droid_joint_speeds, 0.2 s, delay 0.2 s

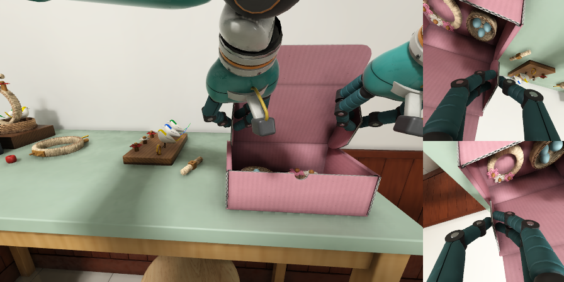R joints 81 72 -66 131 33 -80 11, 541 -209 149, 76 -5 -65, 21 96 17, 0, tips 0 -9 143, 12 7 144, -12 9 145. L joints 102 35 -81 112 37 -94 27, 542 -5 146, 76 4 -65, -20 96 -17, 2, tips 0 12 144, 12 -4 145, -12 -11 145. Torso joints 443. Base. Head 5 19. Camera 197 8 224, 94 8 -32, 8 -100 0

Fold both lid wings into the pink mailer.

[-0.58, -0.16, -0.47, -0.06, -1.83, -0.04, 0.11, 1.00, 0.000, 0.000, 0.000, 0.000, -0.005, -0.003, 0.000, 0.000, 0.000, -0.08, -0.32, -0.81, -0.02, -1.02, -0.41, 0.24, 1.00, 0.000, 0.012, 0.010, 0.000, -0.008, 0.002, 0.000, -0.019, 0.005, 0.001, 0.000, 0.000, 0.00, 0.00, 0.00]
